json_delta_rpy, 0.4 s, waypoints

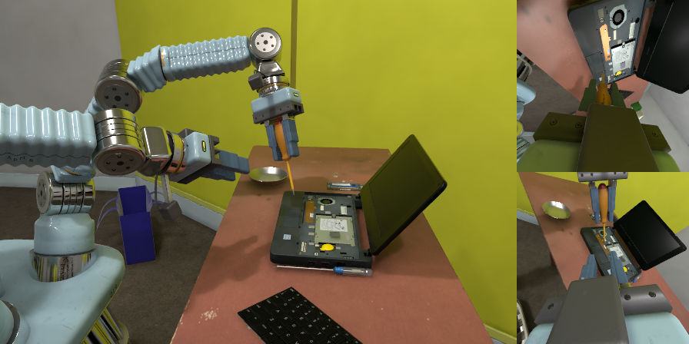R 542 -15 151, 62 66 -42, 75 -37 54, 27. L 625 106 142, 23 -46 -86, 85 -34 40, 25. Camera 666 -682 415, -11 92 -37, 99 12 -1

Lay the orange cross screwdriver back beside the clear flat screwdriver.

{"right": {"position": {"x": -11.3, "y": 6.2, "z": 9.6}, "rotation": {"roll": 0.4, "pitch": -5.2, "yaw": 2.5}}, "left": {"position": {"x": -19.7, "y": -8.4, "z": 10.1}, "rotation": {"roll": 6.6, "pitch": -21.5, "yaw": -41.6}, "grip": 0.00}}
